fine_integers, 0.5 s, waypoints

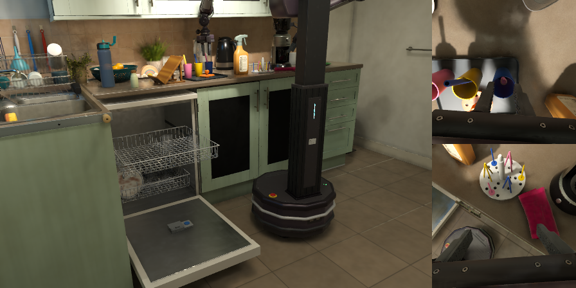R 400 -197 1060, 35 36 -86, 72 -70 0, 110. L 583 352 1057, 1 -3 -100, 18 -98 3, 32. Base. Camera -1644 1081 1219, 89 -31 -33, -34 -94 -3
40046,-19659,105995,-26247,-11105,-7077,11000,58338,35216,105727,30955,2774,42,3230,0,0,0

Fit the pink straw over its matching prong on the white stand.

40251,-19539,105945,-26259,-11107,-7047,11000,59029,35425,104376,30916,2833,2508,3230,52,6,-11
